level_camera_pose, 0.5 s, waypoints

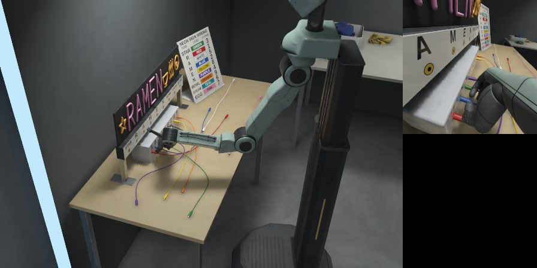R -207 1405 1813, -43 89 16, 38 2 92, 5, tips 22 39 129, 24 74 131, 8 53 90, -14 49 80. Base. Camera 2305, 0 59 81, 100 0 0
R448851703457589516538502592005t500500500i500500500m500500500r500500500 B500500500

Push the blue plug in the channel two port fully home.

R448852703458589517538501592001t500504500i501490500m500500499
